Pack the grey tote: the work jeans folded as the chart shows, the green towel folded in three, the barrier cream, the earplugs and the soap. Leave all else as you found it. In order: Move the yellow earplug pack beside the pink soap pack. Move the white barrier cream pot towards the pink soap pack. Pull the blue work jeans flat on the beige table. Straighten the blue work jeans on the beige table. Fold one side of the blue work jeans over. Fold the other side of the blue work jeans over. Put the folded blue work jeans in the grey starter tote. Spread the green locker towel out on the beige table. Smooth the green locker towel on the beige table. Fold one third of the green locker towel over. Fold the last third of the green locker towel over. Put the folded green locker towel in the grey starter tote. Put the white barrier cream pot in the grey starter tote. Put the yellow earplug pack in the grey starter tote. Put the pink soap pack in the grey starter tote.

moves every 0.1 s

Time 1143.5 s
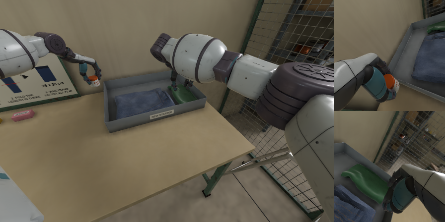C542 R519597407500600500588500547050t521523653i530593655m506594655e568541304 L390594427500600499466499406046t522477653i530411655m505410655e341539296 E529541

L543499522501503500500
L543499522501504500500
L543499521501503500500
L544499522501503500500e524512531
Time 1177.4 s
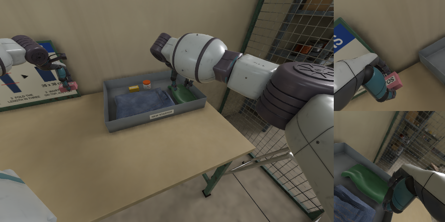C542 R519597407500600500588500547050t521523653i530593655m506594655e568541304 L358596413500600500543500410043t522475653i530412654m506411654e335527279 E529541

L545499521
L545500521500501500500
L545500522500501500500
L546500524500502500500
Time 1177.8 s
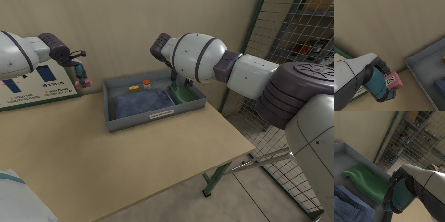C542 R519597407500600500588500547050t521523653i530593655m506594655e568541304 L374596421500600500542500409043t522475653i530412654m506411654e339535292 E529541

L546501525
L545503525
L544504524501501500500
L542504523e524520532
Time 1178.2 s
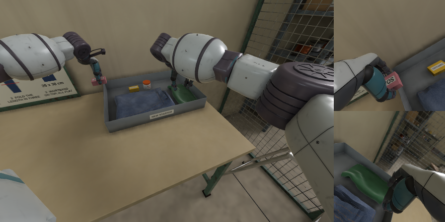C542 R519597407500600500588500547050t521523653i530593655m506594655e568541304 L393597431500600500540499408043t522475653i530412654m506411654e348546307 E529541

L538504522500501500500
L535507520500501500500
L532521518
L528533516
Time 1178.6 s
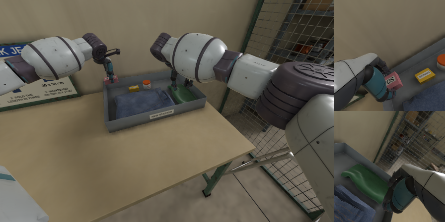C542 R519596406500600500588500547050t521523653i530593655m506594655e568540304 L408600440501600499539499408043t522475653i530412654m506411654e358553318 E529541

L518538511
L508535505
L501527501
L499519500
